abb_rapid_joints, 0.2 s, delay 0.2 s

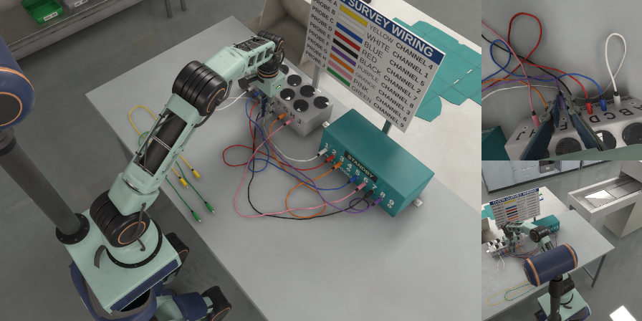R joints -1 44 20 76 -15 63 22, 608 131 56, -1 -1 -100, -1 100 -1, 10. Torso joints 318. Base. Camera -9 -526 1134, 33 43 -84, 78 -63 -2
MoveAbsJ [-1.0,44.3,19.5,75.7,-15.4,62.9,22.1], vmax, fine, tool0;
g_MoveTo 10.3;
Set_torso [318.3];
Set_base [0.0,0.0,0.0];

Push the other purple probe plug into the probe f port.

MoveAbsJ [-1.0,45.0,19.3,74.5,-15.5,63.1,21.9], vmax, fine, tool0;
g_MoveTo 0.3;
Set_base [-0.1,0.0,0.0];
